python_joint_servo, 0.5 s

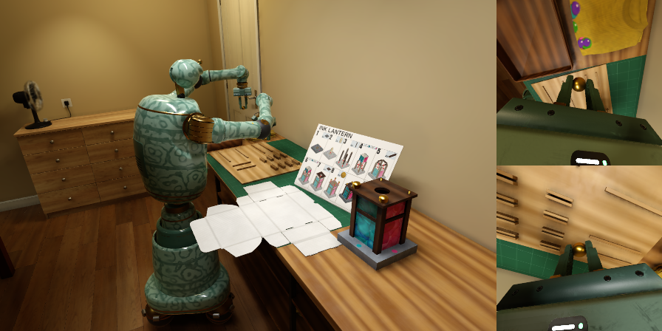R joints 87 -1 -63 65 115 -137 -97, 566 12 116, 1 0 -100, -46 89 0, 24. L joints 130 37 -117 66 152 -113 116, 600 316 242, -2 -1 -100, 82 -57 -1, 24. Torso joints 256. Base. Camera -352 -1413 660, 45 81 -39, 86 -51 -6
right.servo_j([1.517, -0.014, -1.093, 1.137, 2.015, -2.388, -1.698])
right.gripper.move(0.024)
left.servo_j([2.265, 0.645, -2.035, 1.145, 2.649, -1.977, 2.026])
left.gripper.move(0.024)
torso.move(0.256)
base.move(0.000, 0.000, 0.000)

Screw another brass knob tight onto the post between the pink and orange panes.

right.servo_j([1.798, 0.135, -1.179, 1.126, 2.412, -2.507, -2.088])
right.gripper.move(0.000)
left.servo_j([2.264, 0.644, -2.035, 1.143, 2.648, -1.977, 2.025])
left.gripper.move(0.000)
